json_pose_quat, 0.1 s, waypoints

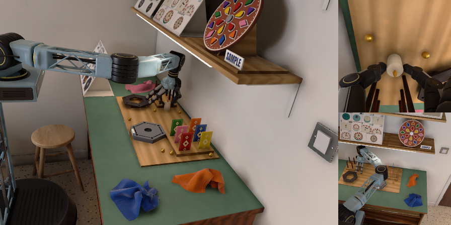R 853 153 56, -4 7 -100, -100 -4 3, 36, tips 0 -31 176, 30 125 157, 0 28 178, -30 125 157. Base. Camera 356 -1284 748, 30 84 -45, 95 -28 12
{"arm": {"position": [0.853, 0.153, 0.056], "rotation": [0.013, -0.719, 0.693, 0.039], "gripper": 0.036, "thumb": [0.000, -0.031, 0.176], "index": [0.030, 0.125, 0.157], "middle": [0.000, 0.028, 0.178], "ring": [-0.030, 0.125, 0.157]}, "base": [0.000, 0.000, 0.000]}

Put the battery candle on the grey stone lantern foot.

{"arm": {"position": [0.854, 0.152, 0.059], "gripper": 0.017, "thumb": [0.000, -0.016, 0.171], "index": [0.030, 0.118, 0.163], "middle": [0.000, 0.006, 0.170], "ring": [-0.030, 0.118, 0.163]}, "base": [0.000, 0.000, 0.001]}
